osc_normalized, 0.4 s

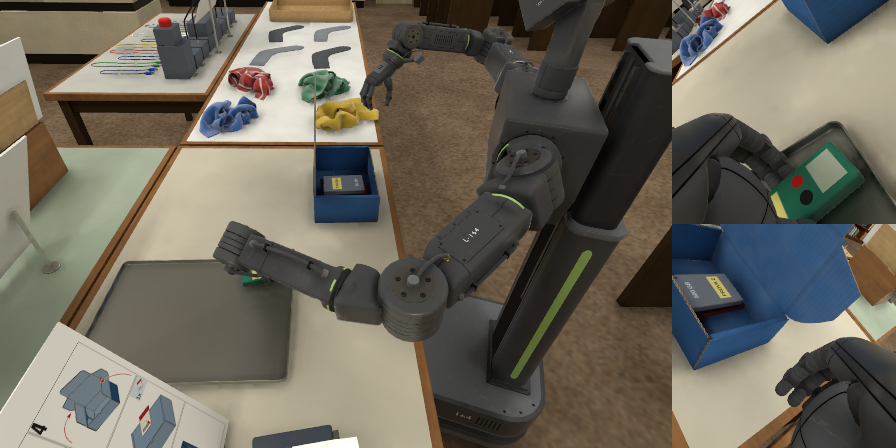R 446 -264 157, -7 5 -100, 71 71 -1, 44, tips 13 11 104, 18 68 105, 3 68 105, -11 69 102, -23 70 92. L 531 349 18, -7 -5 -100, -48 88 -1, 31, tips 13 -15 105, 17 -59 105, 3 -58 105, -10 -58 102, -23 -54 92. Base. Camera 210 841 642, 24 -72 -65, -95 -32 1

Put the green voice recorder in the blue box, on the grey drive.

[0.000, 0.000, 0.000, 0.000, 0.000, 0.000, -0.11, 0.000, 0.000, 0.000, 0.000, 0.000, 0.000, 0.000, 0.000, 0.000, 0.000, 0.000, 0.000, 0.000, 0.000, 0.000, -0.062, -0.023, 0.269, 0.000, 0.000, 0.000, 0.61, 0.000, 0.000, 0.000, 0.000, 0.000, 0.000, 0.000, 0.000, 0.000, 0.000, 0.000, 0.000, 0.000, 0.000, 0.000, 0.000, 0.000, 0.000]
